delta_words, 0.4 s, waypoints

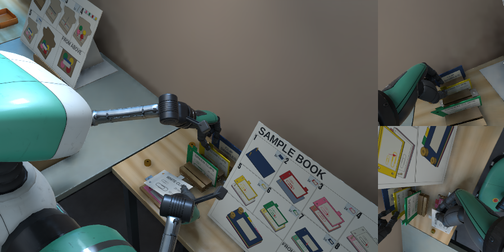R 25 934 755, -14 28 95, 33 92 -22, 0, tips 15 39 124, 21 52 126, 4 51 124, -13 49 122, -28 49 110. L 100 907 915, 22 98 -3, -67 13 -73, 7, tips 15 -31 125, 15 -62 126, 6 -44 75, -10 -40 66, -21 -39 59. Base. Camera 1000, 3 68 74, 100 -4 0

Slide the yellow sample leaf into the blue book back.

R left 1 down 12 tipaway 0t500511496i499492497m500499499r500498499l500500500 L right 0 tipaway 0 close 7t501492500i502511500m500500499r500500500l500500500 B500500500
